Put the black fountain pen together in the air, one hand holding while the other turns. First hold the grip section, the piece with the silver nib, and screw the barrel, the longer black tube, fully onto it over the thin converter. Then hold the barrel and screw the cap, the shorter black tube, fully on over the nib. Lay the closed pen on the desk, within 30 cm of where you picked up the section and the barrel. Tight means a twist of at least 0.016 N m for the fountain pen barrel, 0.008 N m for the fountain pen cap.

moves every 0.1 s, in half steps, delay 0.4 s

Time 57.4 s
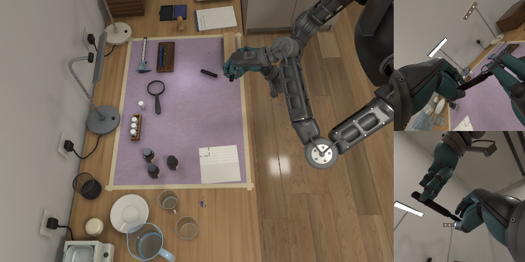C562 R521748458402501520504402522018t515531624i524565625m506563625r490540566e603776527 L515741433464593490592533481013t514468625i524441626m506440625r490457556e581743355

Rt499504500i500496500m500494499
Rt500499500i500496500m500499499
Ri500495500
Rt500507498i499499499m499497498
Rt501514496i499497498m499494498r500501498
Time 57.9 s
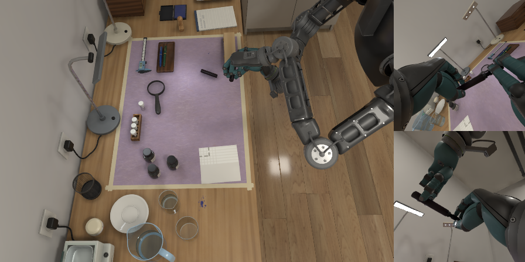C562 R521748458402501520503402521010t515534625i524558625m507558626r490540566e603776527 L515741433464593490592534481013t515468625i524441626m506440625r490457556e581743355

Rt501518495i499496498m499492498r500500497
Rt501515495i499494498
Rm500492497r500500497
Rr500500497
hold
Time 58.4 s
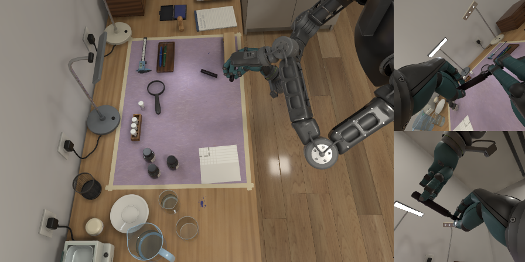C562 R521748458402501520503402522007t515535624i524557625m506557625r490541564e603776527 L515741433464593490592534481013t515468625i524441626m506440625r490457556e581743355

Rr500501497
hold
Rt501510497i499495498m499494497r500500498
Rt500503499i500498499m500498499r500499501
Rt500499500i500501500m500501500r500499502
Rt500497500i500504500m500504500
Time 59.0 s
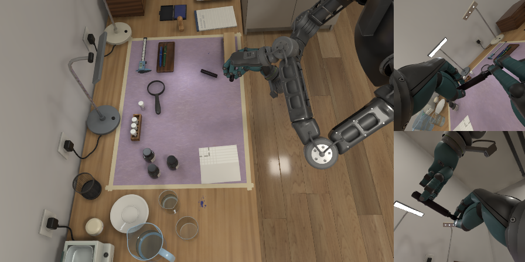C562 R521748458402501520503402521006t515535624i524557625m506557625r490541559e603776527 L515741433464593490592534481013t515468625i524441626m506440625r490457556e581743355

Rt500496500i500506500m500505500
Rt500493500i500507500m500509500r500500503
Rt500495500m500506500r500500504
Rt500498500r500500504
Rr500500503
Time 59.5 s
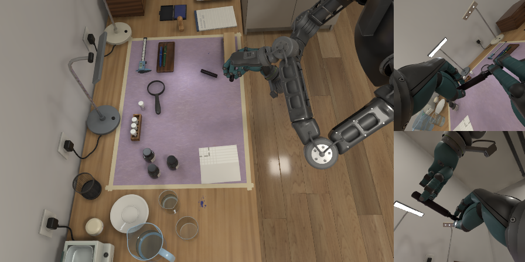C562 R521748458402501520504402522013t515532624i524560625m506560625r490540560e603776527 L515741433464593490592534481013t515468625i524441626m506440625r490457556e581743355

Rr500500502
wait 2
R498500502500498500500
R496500503502496500500
R496500503502496500500t500505499i500499500m500498499
Rt500502500i500498500m500497500
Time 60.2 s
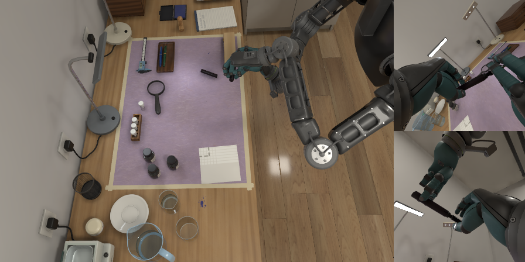C562 R521748458402501520504402522023t515528624i524565625m506566625r490540566e603776527 L515741433464593490592533481013t515468625i524441626m506440625r490457556e581743355

Rt500505499m500498499
Rt501509498i499496499m500496499r500500497
Rt500502500i500499500m500499500r500500501
Rt500504499i500498500m500497500r500500499
Rt500495501i500498501m500502501r500500502
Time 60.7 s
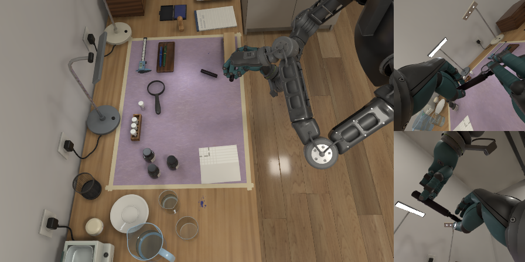C562 R520748458402501518503402521018t515531624i524564625m506564625r490540566e602776528 L515741433464593490592534481013t515468625i524441626m506440625r490457556e581743355

Ri500497501
Ri500496500
Ri500494500
Ri500494500
Ri500494500
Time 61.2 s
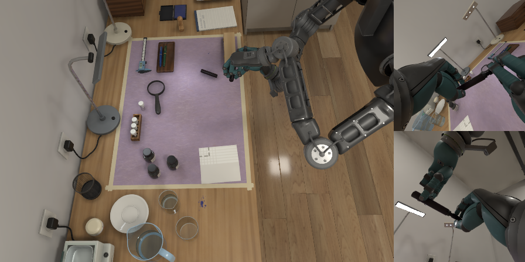C562 R520748458402501518503402521013t515533624i523561625m506562625r490540565e602776528 L515741433464593490592534481013t515468625i524441626m506440625r490457556e581743355

Rt500502500i500498499m500499500
Rt500509498i499497498m500496499r500500499
Rt501514496i499495497m500494498r500500497
Rt501515495i498493497m500494497
Rt501512496i498490496m500496498r500500497 Lt503484495i498509497
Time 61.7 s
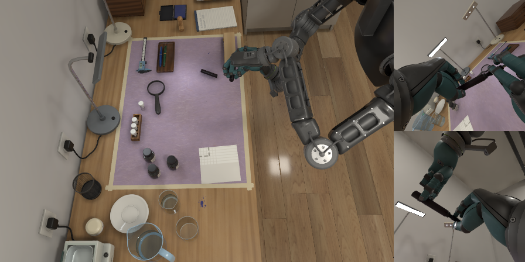C562 R520748458402501518503402521015t515529624i524554626m506564625r490540566e602776528 L515741433464593490592533481013t515468625i524441626m506440625r490457556e581743355

Rr500500497
Rt501510497i498489496
Rr500500497
hold
Rr500501497 Lt502492498i499504499m500503499
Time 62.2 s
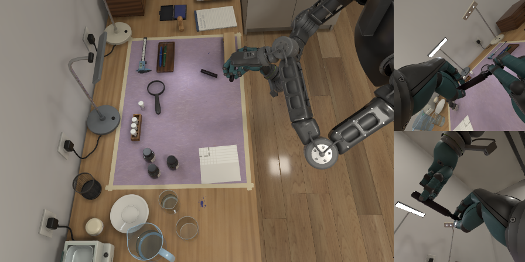C562 R520748458402501518503402521008t516534623i524556626m506558623r490540562e602776528 L515741433464593490592533481013t515468625i524441626m506440625r490457556e581743355

Lt499500500i500501500m500501500
Lt500502500i500498500m500498500
Rt500511497r500501498 Lt500504500i500496500m500496500
Lt500509499i500488499m500489499r500501502
Rt502509498i498493498r500501499 Lt500508500m500491500r500502506
Rt504507498i498495498m500498499r500501499 Lt500505500i500493500r500503507
Rm499498500 Lt500501500r500502506
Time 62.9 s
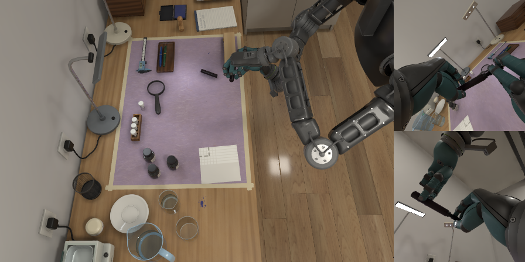C562 R520748458402501518503402521008t516534623i525556626m506558623r490541558e602776528 L515741433464593490592533481016t515471625i524440626m506439626r490457556e581743355

Rt504508498 L498498492t500505500i500495500m500494500r500500504
L496496480r500500503
L492494469505494493500
L488494460514482479500
L486492460522470467500
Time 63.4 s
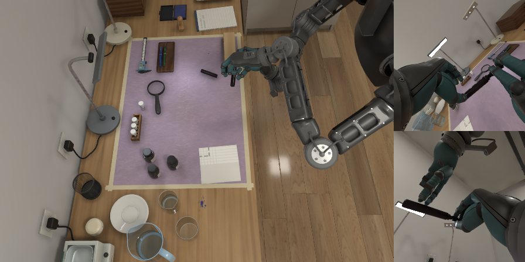C562 R520748458402501518503402521009t514533624i523554625m506559624r490543556e602776528 L515741433464593490592534481034t515478624i524429626m506429625r490460563e581743354

L486494470525462461500
L490496482525460459500
L492500489527460458500e475490538
L492502491527462460500e477472519
L493502493527462460500e478456502
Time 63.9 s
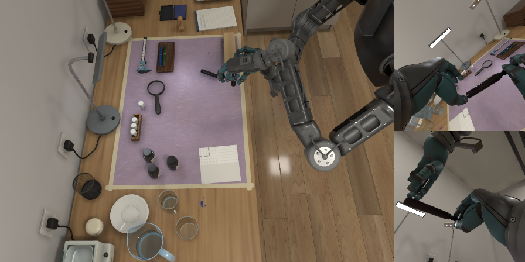C562 R520748458402501518503402521009t514533624i523554625m506559624r490543555e602776528 L513740425480598497598520497044t514483625i524424625m506424625r490460566e580742355

L493502493525462459500e480446492
R500500500 L495504495527460458500e484448489
Rt505508498m500497499 L495502493527460458500e489452486
L497504493527460458500e493454483
L497504494527462458500e497458482
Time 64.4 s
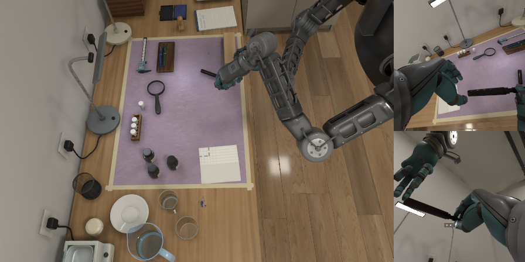C562 R520748458402501518503402521009t514533624i523554625m506559624r490543555e602776528 L512740424514597519593481531044t514483625i524424625m506424625r490460566e574735360

L497506494527462460500e499462482
L497506494527462460500e502462479
L498508492527460458500e504468479
L499506496527460458500e504484487
L502508500527462458500e504494489
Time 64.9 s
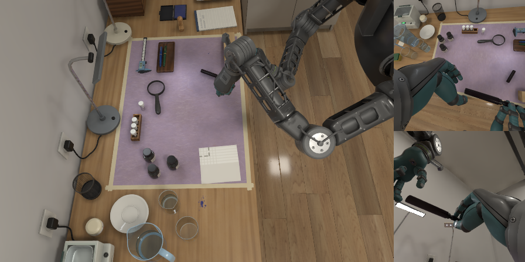C562 R520748458402501518503402521009t515533624i523555625m506558624r490543555e602776528 L512740423535580548564442550044t514483625i524424625m506424625r490460566e573723356

L503510506527462460500e504504491
L503510507527462460500
L506510509527460458500t501495500i499501500m500501500
L506510511527460458500t501490499i499503500m500504499r500500499
L505508507524466465500t501496500i500501500m500501500r500500501
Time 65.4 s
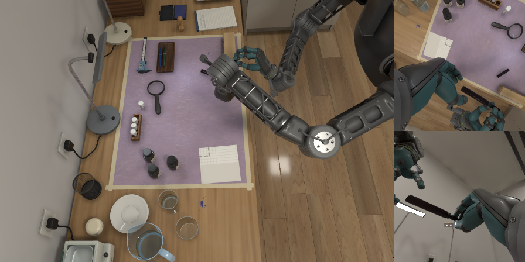C562 R520748458402501518503402521009t515533624i523555625m506558624r490543555e602776528 L512741424538552577520415548044t514483625i524424625m506424625r490460566e574720352

L505506503519476474500t500502500i500501500m500501500
L502504502511486484500r500500501
L500502502505494493500m500501500
Rt502509498m500499499 Lt500501500
hold
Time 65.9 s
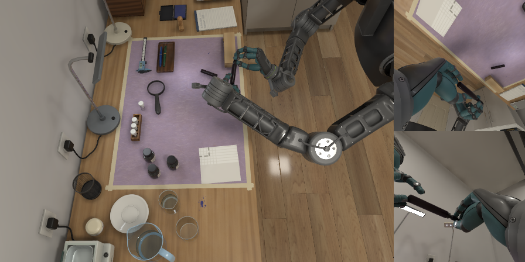C562 R520748458402501518503402521009t516533624i523555625m506558624r490543555e602776528 L513742427522523595478406527036t515476624i524426625m506426625r490460566e577727350

hold
L498498490t500502500i500498500m500497500
L496496480
L495494474t500502500m500498500
L497496476
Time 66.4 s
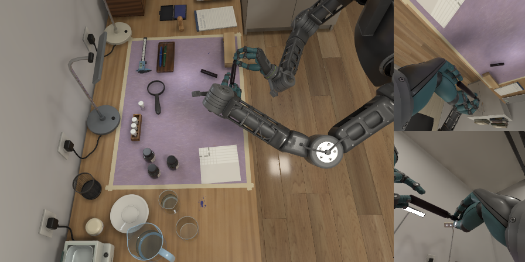C562 R520748458402501518503402521008t515533624i523555625m506559624r490543555e602776528 L513742427519518597472407523039t515480624i523426625m506426625r490460566e577728349

L502506487506498501500
L506516497515496501500
L509522504518494500500
L509522506516494501500t500496500i500504500m500504500
L506514511510496500500t500495500i500502500m500502500r500500499
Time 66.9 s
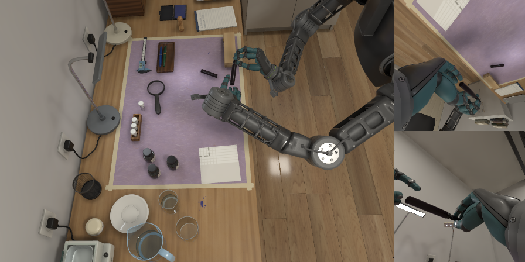C562 R520748458402501518503402521009t515533624i523555625m506559624r490543555e602776528 L512741422518518597472407523043t515482624i523424625m506424625r490460566e579728348

Ri499495499m500497499 L503506516t500497500i500503500m500503500
L502500520t500496500
L502502520t500501500i500499500m500499500
L504502520t500501500i500501500m500501500r500500501
L503502518t500501500
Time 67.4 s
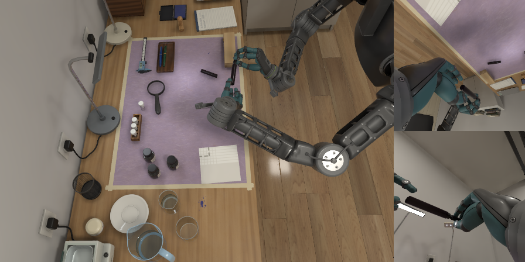C562 R520748458402501518503402521009t515533624i523555625m506559624r490543555e602776528 L514745424514506599472405510037t515479624i523427625m506426625r490460566e582734345

L502500512
hold
L500500500
Lt500495500i500504500m500505500
hold
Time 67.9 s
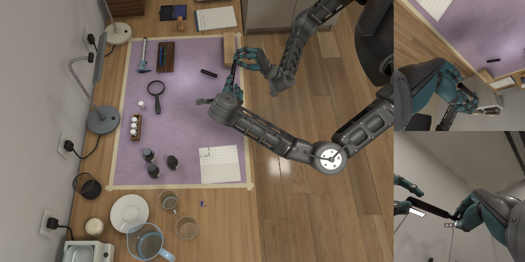C562 R520748458402501518503402521008t515533624i524555626m506559624r490543555e602776528 L514745429515507599472405510036t515479624i523428625m506428625r490460566e582734347

Lt500495500i500504500m500505500
Lt500496500i500504500m500504500
Lt500497499i500501500m500501500r500500499
Lt500498500i500503500m500502500
Lt500496499i500501499
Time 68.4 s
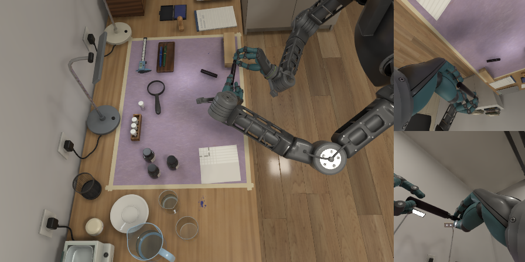C562 R520748458402501518503402521008t515533624i524555626m506559624r490543555e602776528 L514745429515507599472405511026t515473624i523432625m506433625r490460566e582734347

Lt500501500i500499500m501500500
Lt500497500i500501500m500502500r500500499
Li500503501m500504500r500500501
Lm500505500r500500501
Lt500497500i500505500m500505500
Lt500496500i500506500m500505500
Lt500501500i500501500m500505500
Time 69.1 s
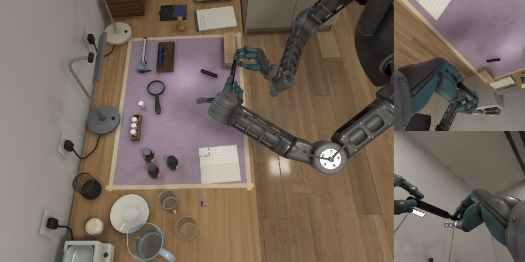C562 R520748458402501518503402521008t515533624i524555626m506559624r490543555e602776528 L514745429515507599472405511019t515470624i523435625m507436625r490460565e582734347

Lm500505500
Lm500505500
Ri499494498m500498499 Lt500494499i500505499m500501499r500500499
Lt500492499r500500497
L496500501500502500500
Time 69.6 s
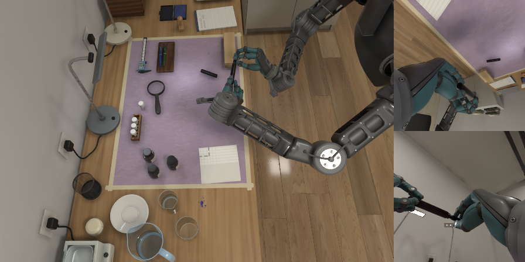C562 R520748458402501518503402521008t515533624i524555626m506558624r490543555e602776528 L514745429515507599472405511013t515469625i524439626m507443626r490460566e582734347

L490500502500508500500t500495499r500500497
L491500504505510524500t501495499r500499498
L493500503513510567500m499502499r500499498
L500500500520508602500e563530439
L504500497523508616500
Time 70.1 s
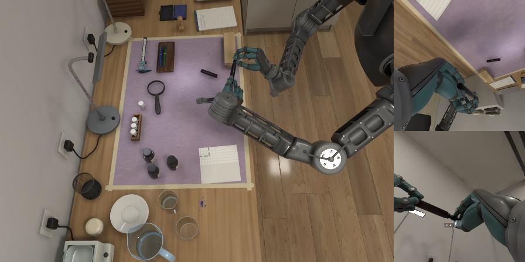C562 R520748458402501518503402521008t515533624i524555626m506559624r490543555e602776528 L514745429515507599472405511011t514467625i525439626m507444625r490460564e581734348

L502498500523506618500
L500500500523506616500
L502500500522506612500
L502500500520506602500
L500500500519506596500
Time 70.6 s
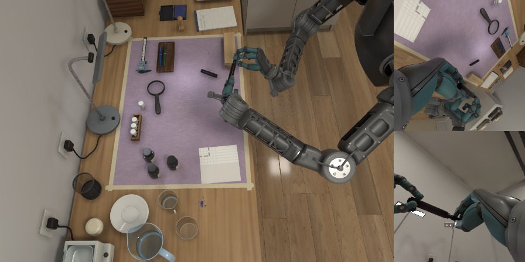C562 R520748458402501518503402521008t515533624i524555626m506558624r490543555e602776528 L513745429520506598540408498011t514467625i525440626m506444625r490459561e594742337

L498500500518506592500
Rt502506498m500500499 L498502500520506590500
Rt502508497i498493497m500499499 L500502500520506590500
L500502502518506592500
Rt501505499i499495498m500501501 L500502502516506595500t502495499i498505499m501500500r500500499
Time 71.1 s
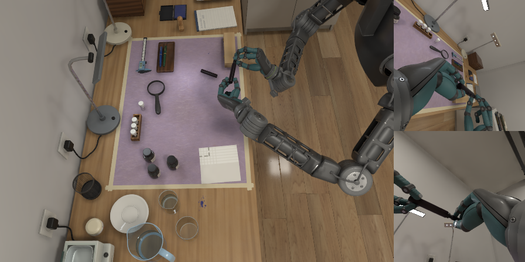C562 R520748458402501518503402521008t516533624i524555626m506558623r490543555e602776528 L513745429519507598596477483011t514467625i525440626m506444625r490459561e608759341

Rr500500501 L498502502518506602500
Rr500500502 L498500502521508610500
L498500502523508616500
L500498502523508618500
L500500502521508618500e393422537
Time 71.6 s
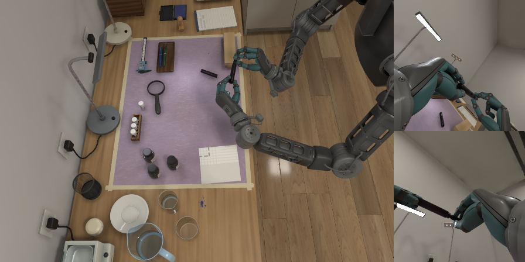C562 R520748458402501518503402521009t516533624i524555626m506559623r490543555e602776528 L513745429519507598581555480011t515468625i524439626m506444625r490459561e608775368

L501498504520508612500t501496499i500504499e394402510
Rt502507498i499494498m500499500 L500498500513506577500t501498500i500501500
Rt503508498 L500498498503504536500t500501500i500499500m500499500
Ri498493498m500498500r500500499 Lt500503500i499497500m500497500
Rt502509498 Lt500505500i499495500m500494500
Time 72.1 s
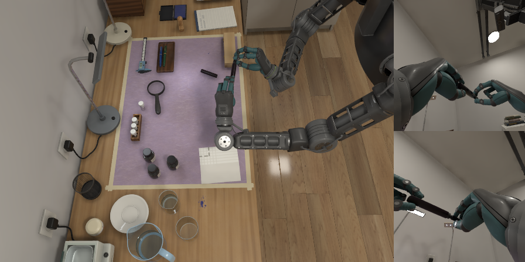C562 R520748458402501518503402521009t515533624i524555626m506559624r490543557e602776528 L513746429518505598496600495011t515468625i523440626m507444625r490459560e585762383

Lt500507499i500493499m500491500r500500502
Rt502510497i498492497m500498499 Lt500504499i500496499r500501504
Rm500497499r500500499 Lt500501499m500495500r500501504
L500500500499498494500t500502500i500497500m500495500r500500503
Rt503511497 L500500498492496459500t500504500i500495500m500494500r500500502
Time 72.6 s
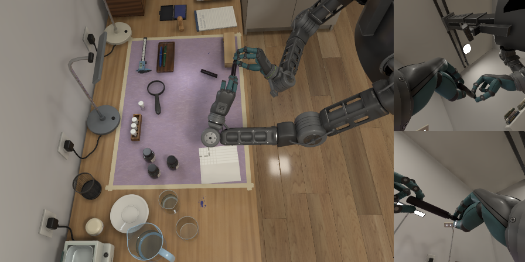C562 R520748458402501518503402521009t515533624i524555626m506559624r490543557e602776528 L513745429519506598472596499019t515472625i523435627m507440625r490459560e581757383

L500502498484494416500e578574462
L501504496479492390500
L501502496479492384500
Rt504512496m499497498 L499498496479490382500e597544420
L500498500479490382500
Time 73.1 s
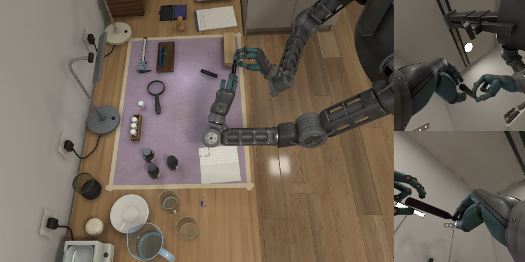C562 R520748458402501518503402521008t515533624i523554626m506559624r490543556e602776528 L513745429519507598489599495032t515477624i523429626m507430625r490460565e588764380

L502498498481490390500e557482383
Rt503512496i498491497m500497499 L500498498482490398500
L498496500481492404500
Rt503513496 L498496502482494408500
Rm500496498 L500498500482494410500
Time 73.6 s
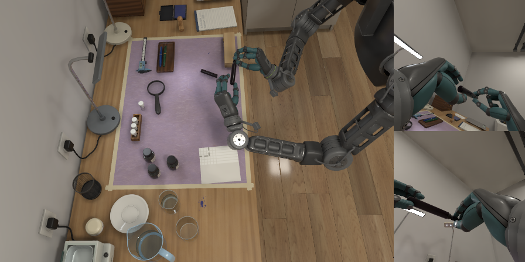C562 R520748458402501518503402521008t515534624i523555626m506558624r490543556e602776528 L513745429520507598577560480036t515478624i523428626m507428625r490460566e609772358

L500500498482494410500e465384427
Ri498490496 L500500498482492408500
L498500498481492402500
L498500500479492392500
L498500500478492386500
